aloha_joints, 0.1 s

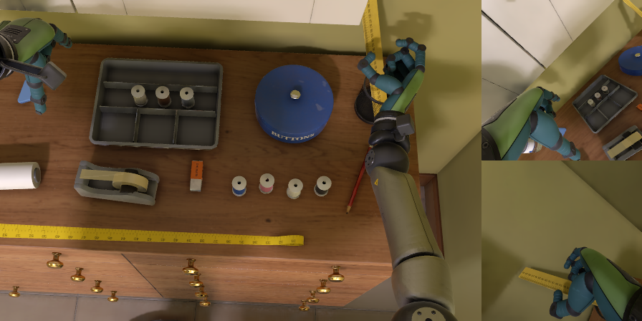R joints 79 18 -112 52 -62 -32 -108, 825 -54 191, 50 86 6, 86 -50 3, 29, tips 16 16 107, 16 77 107, 6 44 74, -10 40 66, -21 39 60. L joints -10 111 27 134 81 -76 75, 419 329 309, 0 0 -100, -94 -34 0, 72, tips 15 12 123, 16 -105 124, 6 -45 80, -10 -40 74, -22 -38 71. Camera 215 -137 1035, 31 19 -93, 55 -84 1
[-0.168, 1.937, 0.479, 2.334, 1.411, -1.328, 1.316, 0.75, 0.015, 0.012, 0.123, 0.016, -0.105, 0.124, 0.006, -0.045, 0.080, -0.010, -0.040, 0.074, -0.022, -0.038, 0.071, 1.373, 0.319, -1.951, 0.899, -1.085, -0.556, -1.877, 0.30, 0.016, 0.016, 0.107, 0.016, 0.077, 0.107, 0.006, 0.044, 0.074, -0.010, 0.040, 0.066, -0.021, 0.039, 0.060]

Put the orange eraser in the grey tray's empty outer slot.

[-0.168, 1.937, 0.479, 2.334, 1.411, -1.327, 1.316, 0.75, 0.015, 0.012, 0.123, 0.015, -0.106, 0.124, 0.006, -0.043, 0.075, -0.010, -0.039, 0.068, -0.021, -0.038, 0.061, 1.373, 0.319, -1.951, 0.899, -1.085, -0.556, -1.876, 0.30, 0.016, 0.016, 0.107, 0.016, 0.077, 0.108, 0.006, 0.044, 0.074, -0.010, 0.040, 0.065, -0.021, 0.039, 0.059]
